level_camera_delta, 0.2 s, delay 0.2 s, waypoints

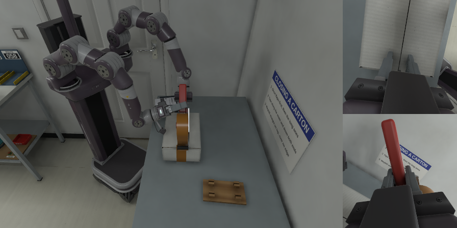R 38 591 731, 96 -22 15, -5 -69 -72, 27. L 38 747 849, -4 90 -43, -100 0 8, 33. Base. Camera 868, -2 66 75, 100 4 0

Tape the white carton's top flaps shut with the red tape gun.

R502504520501499501490 L500506500500501500501 B500500500
